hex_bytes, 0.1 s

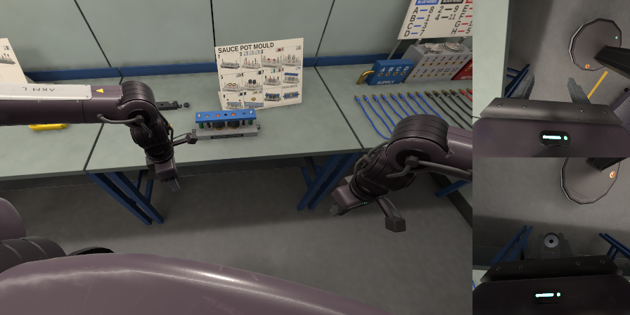R 287 526 200, 0 100 0, -96 0 -29, 28. L -197 540 311, 0 100 0, 34 0 -94, 68. Base. Camera 1550, 0 81 58, 100 0 0

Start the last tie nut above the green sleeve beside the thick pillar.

8018007BD800800800D507FF7FF7BB80080080061F800800800
